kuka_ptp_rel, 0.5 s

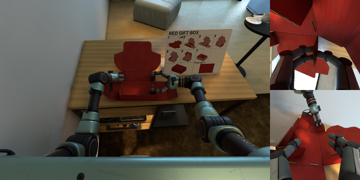R joints 28 11 47 90 -85 -40, 576 -114 916, 16 97 -19, 90 -7 43, 76, tips 0 -49 145, 12 44 147, -12 44 146. L joints 16 -8 80 17 -57 -104, 647 101 876, 62 -36 -70, 25 93 -25, 0, tips 0 9 129, 12 -7 131, -12 -6 129. Torso joints 785. Base. Head 0 57. Camera 119 1 1533, 54 0 -84, 0 -100 0

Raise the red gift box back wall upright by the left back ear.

R: PTP_REL {A1 0.31, A2 -0.04, A3 -0.53, A4 -0.09, A5 -0.01, A6 -0.16}
R: GRIP(77.7)
R: SET_thumb({thumb_x 0.0, thumb_y 3.0, thumb_z 0.2})
L: PTP_REL {A1 2.98, A2 -0.68, A3 -2.53, A4 -4.94, A5 -9.69, A6 6.25}
